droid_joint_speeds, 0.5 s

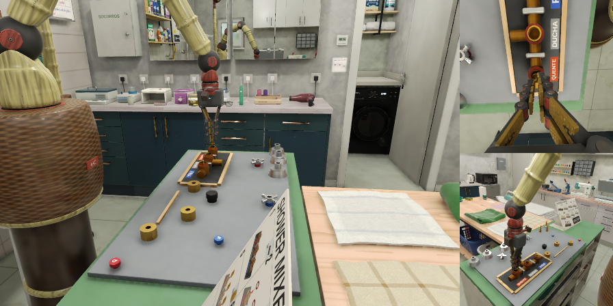R joints -28 32 28 90 0 29 -62, 544 272 989, 1 0 -100, -100 -1 -1, 5. Torso joints 411. Base. Camera 778 -818 1307, -14 93 -33, 99 14 -2

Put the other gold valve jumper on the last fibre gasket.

[0.00, 0.04, 0.01, -0.02, 0.00, -0.03, 0.00, 1.00, 0.000, 0.000, 0.000, 0.000]
